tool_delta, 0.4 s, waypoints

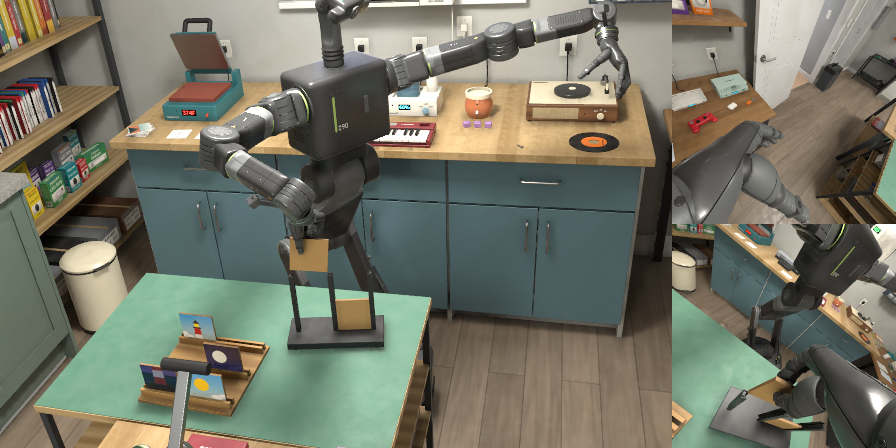R -170 932 1504, -8 100 2, 18 0 98, 2, tips 15 36 125, 24 52 125, 7 55 126, -10 43 56, -22 41 51. L 693 765 1995, -61 67 -42, -72 -25 65, 96, tips 15 12 123, 21 -106 124, 4 -106 125, -13 -107 122, -28 -104 102. Base. Camera 1215, -5 50 86, 100 9 0

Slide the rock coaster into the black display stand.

R494497640498491499498t503509497i498494498m499497498r500500500l501500501 L500499500 B500500500
